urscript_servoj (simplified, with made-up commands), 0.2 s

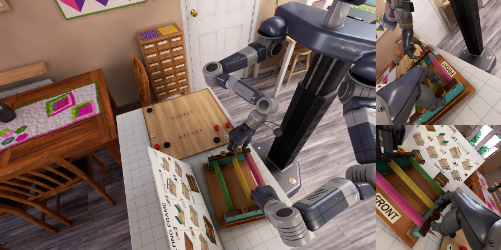R joints 3 78 -92 98 41 -96 98, 442 57 981, 0 0 -100, 100 -8 0, 31, tips 15 24 124, 24 70 125, 6 70 125, -10 40 66, -22 39 59. L joints 42 74 -69 48 100 -108 -107, 517 289 981, 0 0 -100, 45 89 0, 31, tips 14 -24 124, 24 -70 125, 6 -70 125, -10 -41 64, -22 -40 58. Torso joints 628. Base. Camera 805 379 1715, -25 -60 -76, -87 49 -10
right: servoj([0.0586, 1.3615, -1.6076, 1.7176, 0.7200, -1.6702, 1.7093])
right: rq_move(171)
right: set_thumb([0.015, 0.024, 0.124])
right: set_index([0.024, 0.070, 0.125])
right: set_middle([0.006, 0.070, 0.125])
right: set_ring([-0.010, 0.040, 0.066])
right: set_little([-0.022, 0.039, 0.059])
left: servoj([0.7294, 1.2947, -1.2096, 0.8447, 1.7399, -1.8804, -1.8732])
left: rq_move(172)
left: set_thumb([0.014, -0.024, 0.124])
left: set_index([0.024, -0.070, 0.125])
left: set_middle([0.006, -0.070, 0.125])
left: set_ring([-0.010, -0.041, 0.064])
left: set_little([-0.022, -0.040, 0.058])
set_torso([0.628])
set_base([0.000, 0.000, 0.0000])

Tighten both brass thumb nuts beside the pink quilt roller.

right: servoj([0.1095, 1.3673, -1.6186, 1.7549, 0.7172, -1.5845, 1.5989])
right: set_thumb([0.015, 0.024, 0.125])
left: servoj([0.7764, 1.2683, -1.1866, 0.9069, 1.7352, -1.8267, -1.7505])
left: rq_move(171)
left: set_thumb([0.015, -0.024, 0.124])
left: set_ring([-0.010, -0.041, 0.065])
set_base([0.000, 0.000, -0.0003])
